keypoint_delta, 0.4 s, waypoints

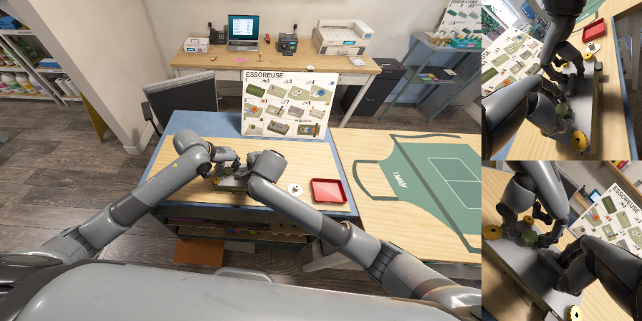R 47 563 364, 0 100 0, -14 0 99, 30, tips 17 23 123, 26 70 124, 6 70 124, -13 41 66. L -49 555 368, 0 100 0, -83 0 -55, 36, tips 17 -20 124, 26 -72 125, 6 -74 124, -13 -40 67. Base. Head 6 53. Camera 642, 0 80 60, 100 0 0

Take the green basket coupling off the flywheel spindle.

R500508500500499504501500495t500500500i500500500r500500500 L501500500510499506489499492t500494500i500508500m500506500r500500500 B500500500
